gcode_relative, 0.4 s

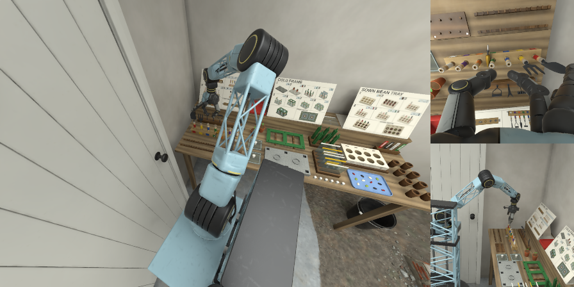R 393 -607 226, 3 6 -100, 100 6 3, 22, tips 0 -24 176, 30 125 157, 0 21 178, -30 124 157. Base. Head -63 49. Camera -24 133 873, 30 -59 -75, -89 -45 0

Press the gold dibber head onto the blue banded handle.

G91 G1 X-22.0 Y5.2 Z-3.2 A0.0 B1.3 C-37.2 S21.5
M100 (ring) 0.0 -1.1 0.3
